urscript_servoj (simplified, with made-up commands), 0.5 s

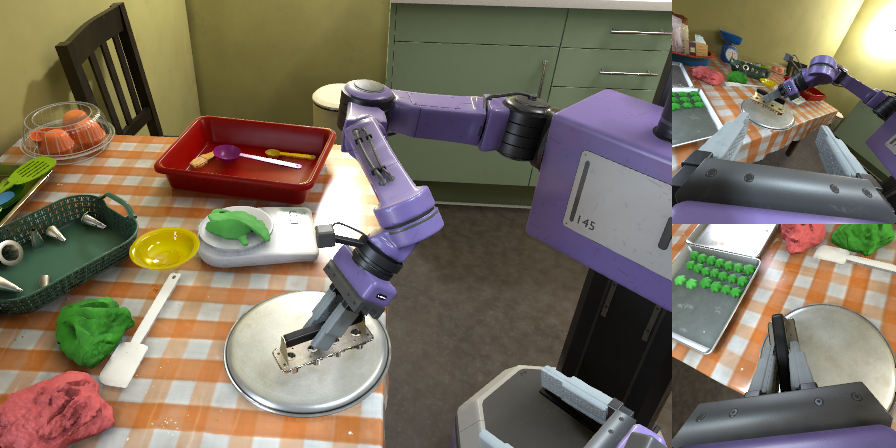R joints 100 45 85 108 29 97 50, 603 -178 96, 62 -15 -77, -24 -97 0, 19. L joints 129 37 28 84 64 -82 98, 565 115 190, -2 -99 -13, -98 0 18, 94. Torso joints 554. Camera 969 287 712, -53 -62 -58, -76 64 1
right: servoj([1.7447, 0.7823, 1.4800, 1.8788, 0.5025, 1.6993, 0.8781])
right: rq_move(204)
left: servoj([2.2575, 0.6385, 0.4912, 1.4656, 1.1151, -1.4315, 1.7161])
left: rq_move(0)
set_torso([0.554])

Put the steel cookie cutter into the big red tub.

right: servoj([1.8232, 0.8103, 1.5013, 1.8843, 0.5613, 1.7508, 0.8030])
right: rq_move(255)
